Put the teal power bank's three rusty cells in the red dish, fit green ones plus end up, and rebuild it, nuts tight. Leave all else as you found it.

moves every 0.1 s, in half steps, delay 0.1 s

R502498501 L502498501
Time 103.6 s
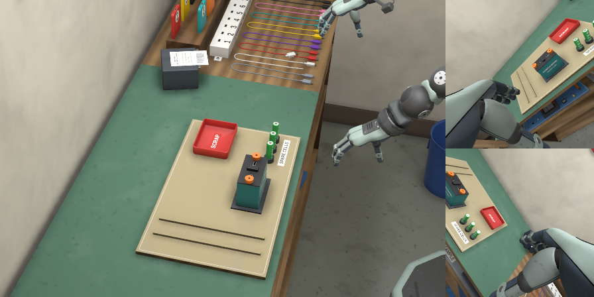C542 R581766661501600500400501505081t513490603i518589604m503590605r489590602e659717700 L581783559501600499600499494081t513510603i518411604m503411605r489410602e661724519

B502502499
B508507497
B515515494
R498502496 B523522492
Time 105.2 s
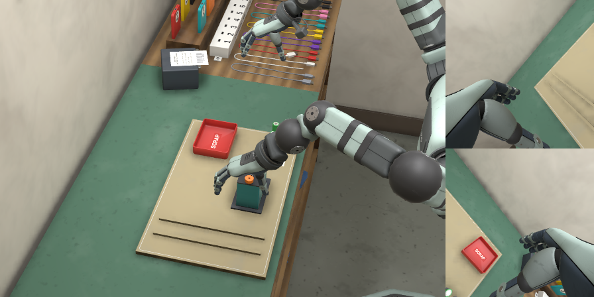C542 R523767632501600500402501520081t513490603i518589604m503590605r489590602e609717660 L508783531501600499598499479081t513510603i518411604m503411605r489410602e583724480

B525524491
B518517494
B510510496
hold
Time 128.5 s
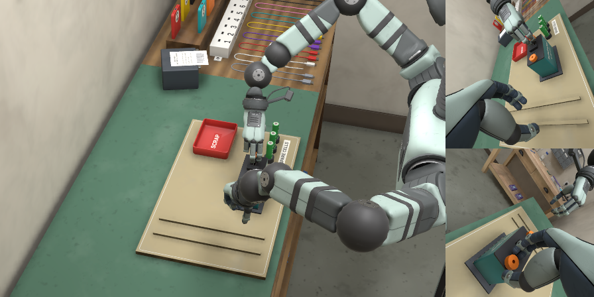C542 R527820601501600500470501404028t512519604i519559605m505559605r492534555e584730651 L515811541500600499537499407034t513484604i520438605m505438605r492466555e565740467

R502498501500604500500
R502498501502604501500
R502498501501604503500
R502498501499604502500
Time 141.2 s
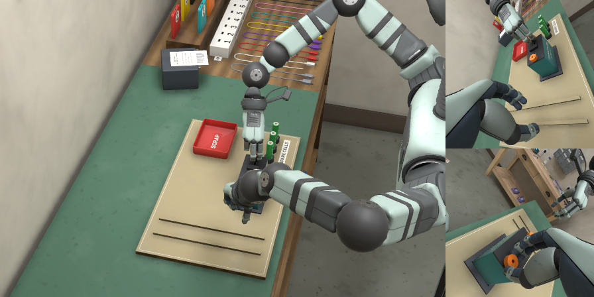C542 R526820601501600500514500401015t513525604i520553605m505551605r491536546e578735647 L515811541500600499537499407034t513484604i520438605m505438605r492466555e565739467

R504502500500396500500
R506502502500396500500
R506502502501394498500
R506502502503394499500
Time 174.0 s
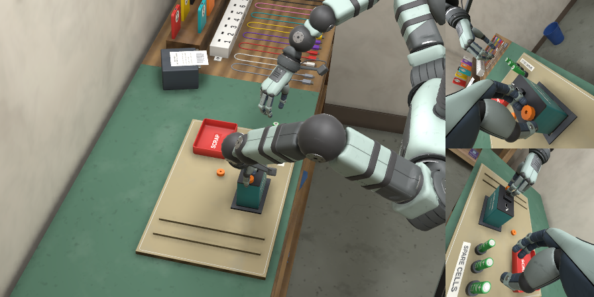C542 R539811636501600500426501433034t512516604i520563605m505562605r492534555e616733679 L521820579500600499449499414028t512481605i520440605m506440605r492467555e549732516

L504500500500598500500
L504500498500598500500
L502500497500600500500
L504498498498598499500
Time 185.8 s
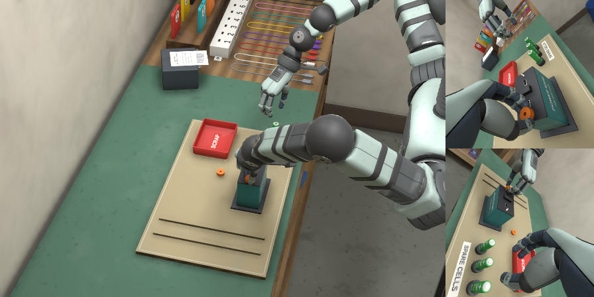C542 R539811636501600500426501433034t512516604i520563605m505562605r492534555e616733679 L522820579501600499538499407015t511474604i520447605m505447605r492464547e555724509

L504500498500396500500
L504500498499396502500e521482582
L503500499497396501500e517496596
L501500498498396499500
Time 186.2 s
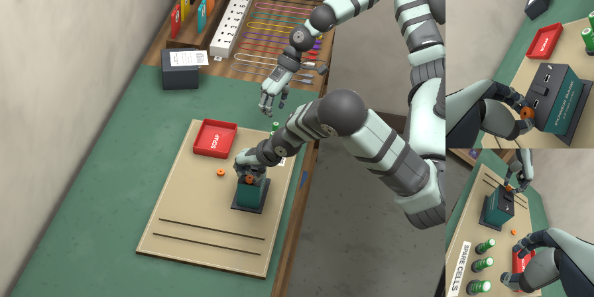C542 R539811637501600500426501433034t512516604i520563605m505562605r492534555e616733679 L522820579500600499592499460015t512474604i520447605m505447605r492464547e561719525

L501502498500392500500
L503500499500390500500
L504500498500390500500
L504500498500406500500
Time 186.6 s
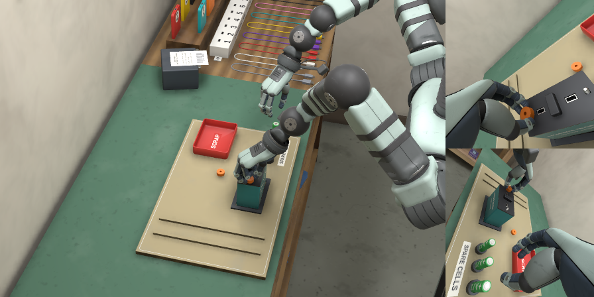C542 R539811637501600500426501433034t512516604i520563605m505562605r492534555e616733679 L522819579500600499592500538015t512474604i520447605m505447605r492464547e566724547

L504500498499428502500e489548547
L504500498500456500500
hold
L504500498500498500500
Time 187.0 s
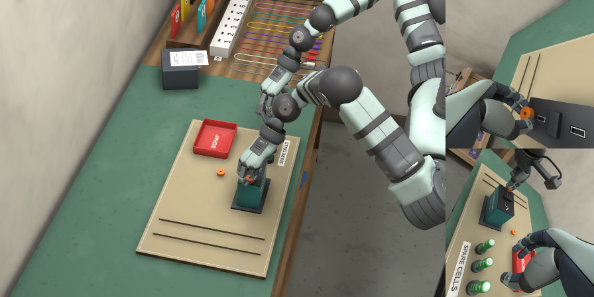C542 R539811636501600500426501433034t512516604i520563605m505562605r492534555e616733678 L522819579500600500573500568015t512474604i520447605m505447605r492464547e564730553

hold
hold
hold
Lt502491498
L502500497500504500500t501496499i499503499m500502499
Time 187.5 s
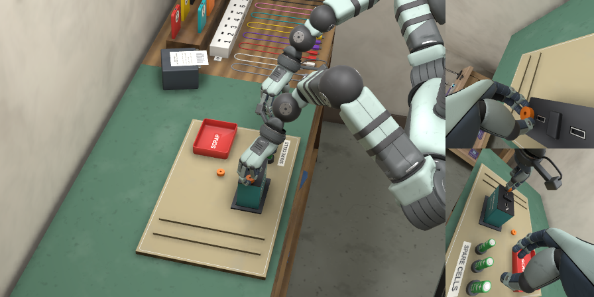C542 R539811636501600500426501433034t512516604i520563605m505562605r492534555e616733679 L522819579500600499573501568015t512474604i520447605m505447605r492464547e565730554

L502500497500508500500t500501500i500499500m500499500
L502500497500514500500
L502498497500530500500t500501500m500499500
L502498497500550500500t500501500i500499500m500499500
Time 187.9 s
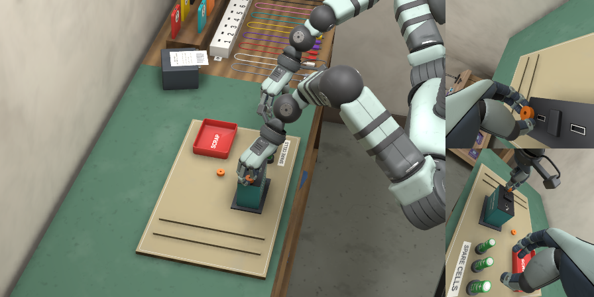C542 R539811637501600500426501433034t512516604i520563605m505562605r492534555e616733679 L522819579500600499579501562018t512476604i520445606m505445605r492464547e565728551

L502498497501576498500t500502500i500499500m500498500
L502498497501596498500t500504500i500496500m500495500e481468417
L502498497502604501500t500503500m500496500
L499498497502606501500i500498500m500498500
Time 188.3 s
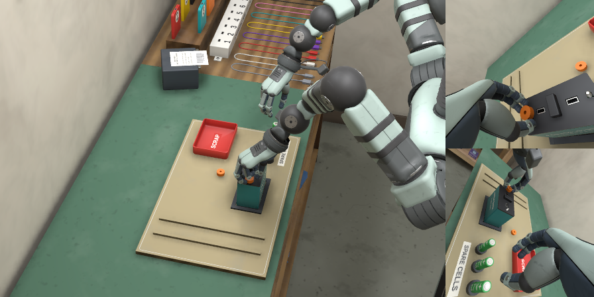C542 R540811636501600500426501433034t512516604i520563605m505562605r492534555e616733679 L522819579500600499600500497025t512479604i520441606m505441606r492464547e562721535

L499498497500606500500t500501500i500499500m500499500r500501504
L499498497500604500500e477508391
L499498497502604501500t500501501r500501505
L499496497502606501500m501500500r500501505
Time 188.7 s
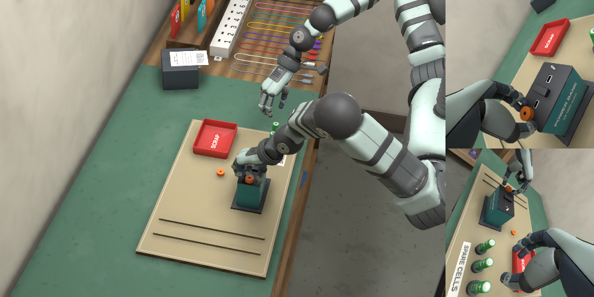C542 R539811636501600500426501433034t512516604i520563605m505562605r492534555e616733679 L522820579501600499576499435027t512480604i520441606m505440606r492465551e556723512

L499498497500608500500
L499500497500610500500t501501500
L500500500500610500500
L502498501500608500500
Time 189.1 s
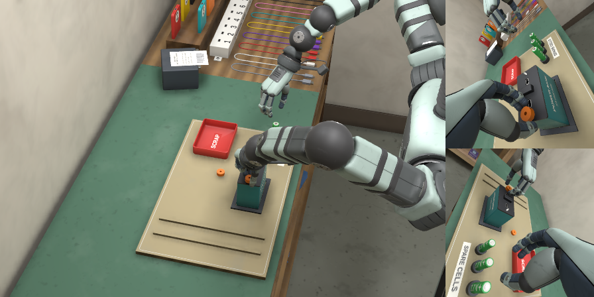C542 R539811636501600500426501433034t512516604i520563605m505562605r492534555e616733679 L522819579500600499506499400028t512481605i520440606m506440606r492466555e551730507

L502498501500608500500
L503500499500608500500
L504500498500608500500
L504500498500608500500
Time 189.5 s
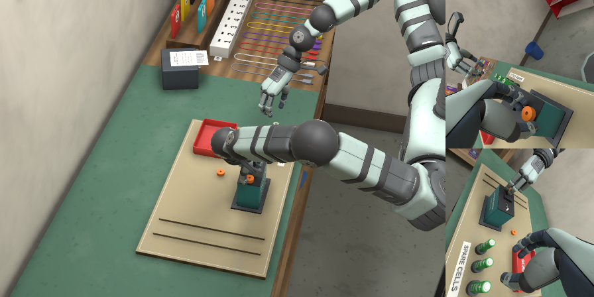C542 R539811636501600500426501433034t512516604i520563605m505562605r492534555e616733679 L521819579500600499432500427028t513481605i520440606m506440606r492466555e547737521

L504500498500608500500
L503500499499608502500
L503498499499608502500
L504498498498606499500
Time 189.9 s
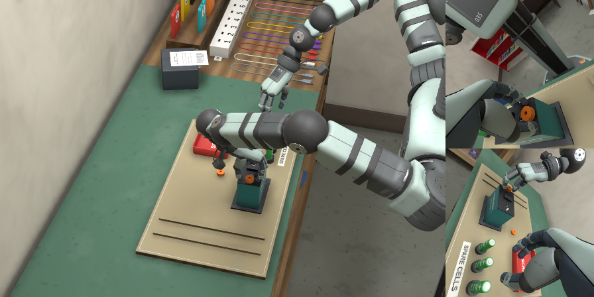C542 R539811636501600500426501433034t512516604i520563605m505562605r492534555e616733679 L521819580499600500400499499028t513481605i520440606m506440606r492466555e547745540

L505500496498606499500e526524575
L503500495500604500500
L502498497500588500500
L502498497500566500500e518514535
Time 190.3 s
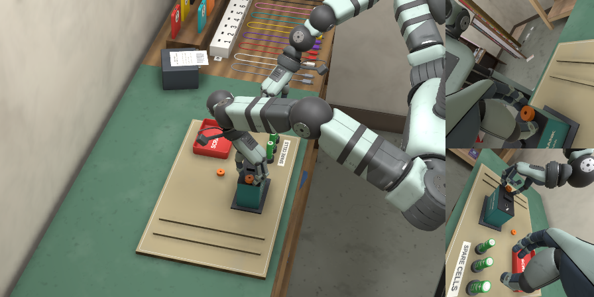C542 R539811637501600500426501433034t512516604i520563605m505562605r492534555e616733679 L521819580500600500428500569028t513481605i520440606m506440606r492466555e554747554

L502498497500536500500
L500500496500512500500
hold
hold
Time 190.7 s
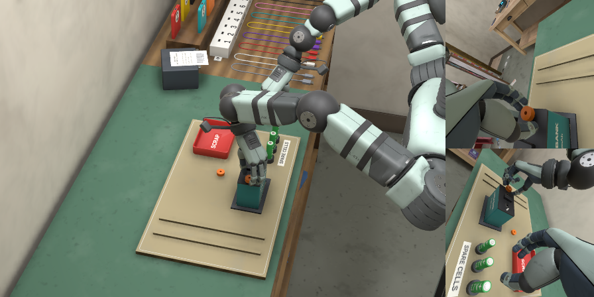C542 R539811636501600500426501433034t512516604i520563605m505562605r492534555e616733679 L521819580500600499446501584028t513481605i520440606m506440606r492466555e555749557

Lt500498500i500503500m500502500
Lt500495500i500506500m500506500
Lt500495500i500507500
Lt500495500m500506500
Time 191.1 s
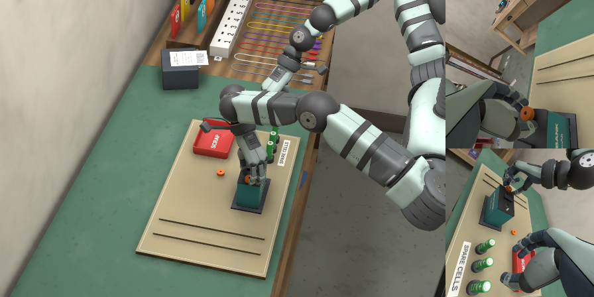C542 R539811636501600500426501433034t512516604i520563605m505562605r492534555e616733679 L521819580500600499446501584020t513478605i520445606m506444606r492466555e555749557

Lt500495500i499502500m500501500
Lt500497499i499504499m500503499
Lt501492498i499506498m499505498r500500498
Lt501489496i499509497m499507497
L504500498500498500500i499508497r500500497
L504500498500480500500t501488496i499509497m500508497
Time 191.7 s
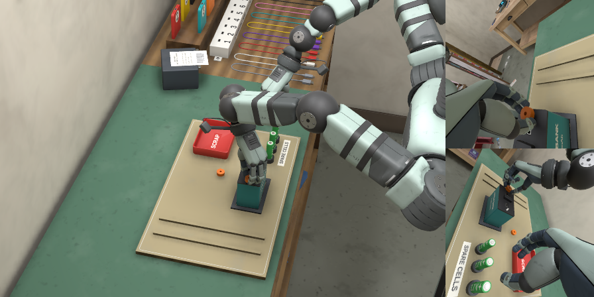C542 R539811636501600500426501433034t512516604i520563605m505562605r492534555e616733679 L521819580500600499445501584015t513475604i520447606m505446605r492466553e555749557

L504500498500456500500i498508498r500500498
L501500498502426501500t500488497r500500498
L501500498502402501500r500500498
L502498497500392500500
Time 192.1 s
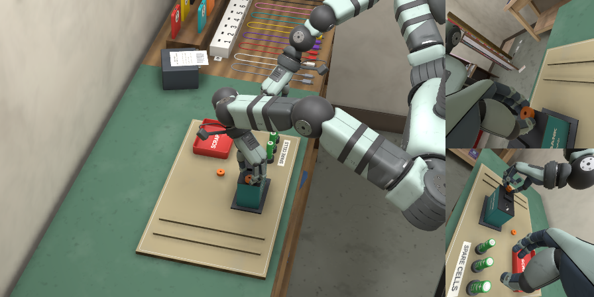C542 R539811636501600500426501433034t512516604i520563605m505562605r492534555e616733679 L521819580500600499416500555015t512474604i520447606m505447605r492466551e549748547

L503498499500392500500r500500498
L503498499502392501500
L503498499502392501500
L503498499500392500500t502488497m500506498r500499499
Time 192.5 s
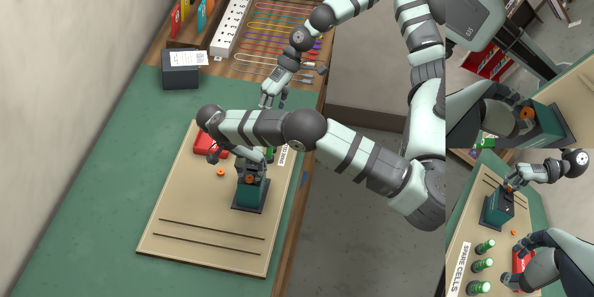C542 R539811636501600500426501433034t512516604i520563605m505562605r492534555e616733679 L521819579500600499403500477015t512475604i520448606m505447605r492466549e546741531

L501498498500392500500
L501498498502392501500t503487496i499507498
L501498498502392501500
L501498498502390501500t503488496r499499499
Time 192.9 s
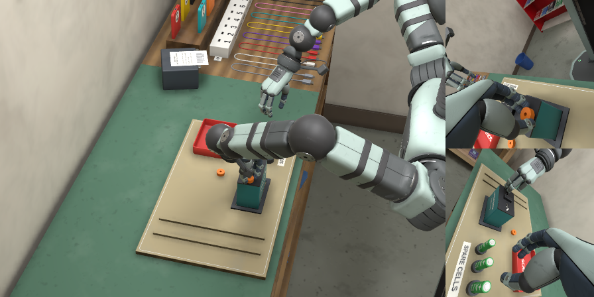C542 R539811636501600500426501433034t512516604i520563605m505562605r492534555e616733679 L522819579500600499449499414015t512475604i520448606m505447605r492465548e549732514

L502500497502390501500
L502500497500392500500e525470476
L502498497500392500500
L502500497500394500500
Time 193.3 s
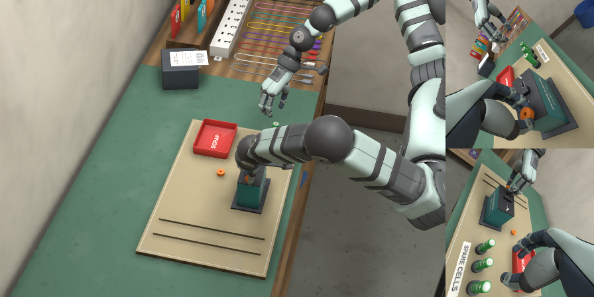C542 R539811636501600500426501433034t512516604i520563605m505562605r492534555e616733679 L522820579501600499528499404015t512475604i520448606m506447606r491464547e555724509

L504500498500394500500
L504500498500396500500e520480584
L504500498499396502500e517494596
L502502497498394499500
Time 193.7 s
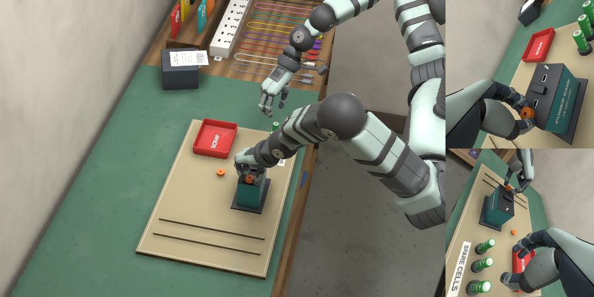C542 R539811637501600500426501433034t512516604i520563605m505562605r492534555e616733679 L522819579500600500592500460015t512474604i521448606m506447606r491464547e560719524

L501502498498392499500
L503500499498390499500
L504500498500390500500
L504500498500406500500
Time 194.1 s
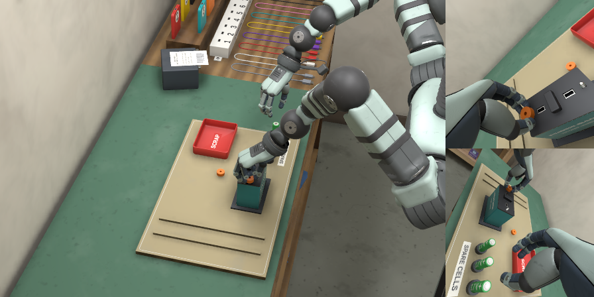C542 R539811637501600500426501433034t512516604i520563605m505562605r492534555e616733679 L522819579501600499596500529015t512475604i521448606m506447606r491464547e566723547

L504500498499428502500e491548549
L504500498500456500500
hold
L504500498500498500500
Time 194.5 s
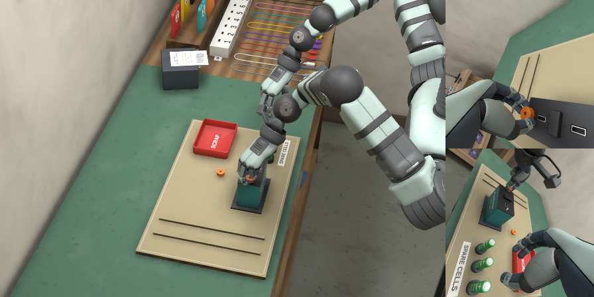C542 R539811636501600500426501433034t512516604i520563605m505562605r492534555e616733678 L522819579500600500573500568015t512475604i521448606m506447606r491464547e565730553

hold
hold
Lt503488497i498508497r500499500
hold
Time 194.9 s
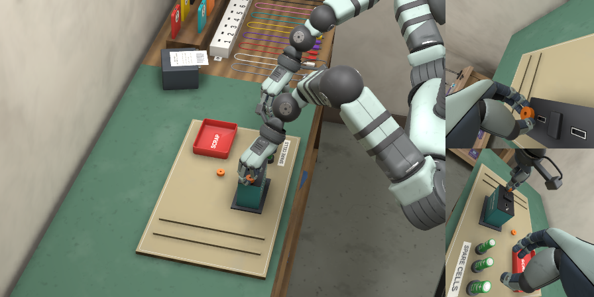C542 R539811636501600500426501433034t512516604i520563605m505562605r492534555e616733679 L522819579500600499573501568015t512475604i521448606m506447606r491464547e565730554

Le488510497
L502500497e478516491
Lt502489497i499508498e476520490
Lt501495499i499503499m500503499
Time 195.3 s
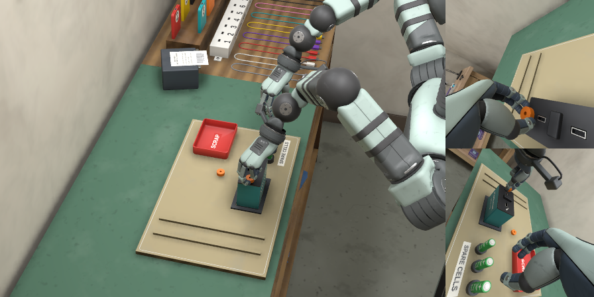C542 R539811636501600500426501433034t512516604i520563605m505562605r492534555e616733679 L522819579500600499573501568015t513475604i520447606m506447605r491463547e561732552

L502500497500502500500t499500500i499500500m500499500
L504498498500506500500i500499500e505494503
L504498498500510500500t500501500m500499500e509488501
L502498497500524500500i500499500m500499500e505484489
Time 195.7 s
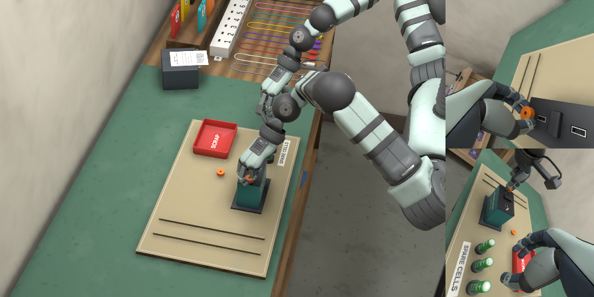C542 R539811637501600500426501433034t512516604i520563605m505562605r492534555e616733679 L522819579500600499575501566018t513476604i521445606m506445606r491463547e562731552

L502500497500542500500t500502500i499499500m500498500
L502498497502568501500t500505500i499494500m500494500r500501501
L502498497503592499500i499494499r500501504
L500498496500604500500t500503500i500496499m500497499
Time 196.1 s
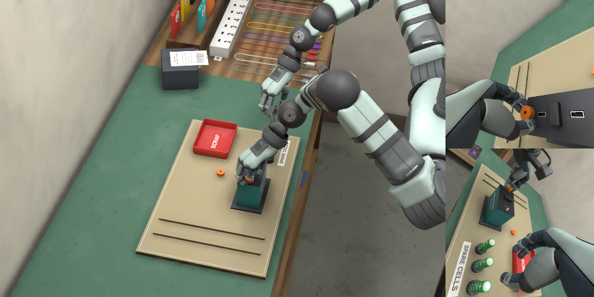C542 R539811637501600500426501433034t512516604i520563605m505562605r492534555e616733679 L522819579500600499595500531025t513479605i520442606m506441606r491464548e561724541

L500498496500606500500i500500499r500501505
L500498496500604500500i500501500m500501500r501501504
L499498497502604501500r501501504e477510384
L499498497502604501500
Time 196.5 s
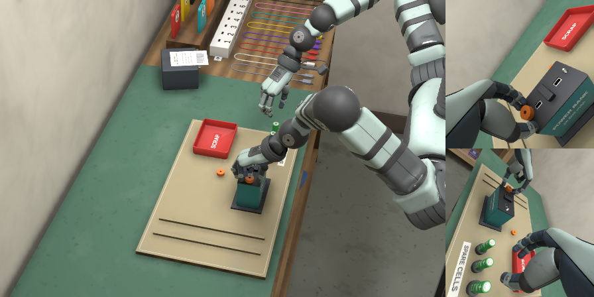C542 R539811636501600500426501433034t512516604i520563605m505562605r492534555e616733679 L522819579500600499590499456028t513481604i520440605m506440605r492466553e556723517

L499496497500606500500
L499498497500608500500
L498500499500610500500
L500500500500610500500
